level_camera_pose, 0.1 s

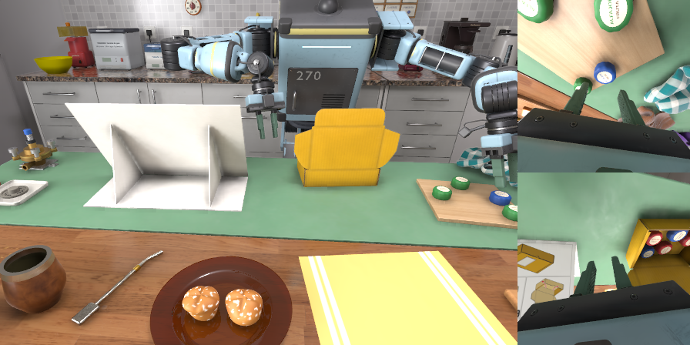R 30 315 901, 12 92 -37, 96 -1 28, 30. L 630 365 692, 18 92 -34, 89 -1 45, 54. Base. Camera 442, 0 44 90, 100 0 0
R507579475512592463596499528030 L657591423518592466589499545054 B500500500

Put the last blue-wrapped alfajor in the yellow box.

L658595423518592466589499545060
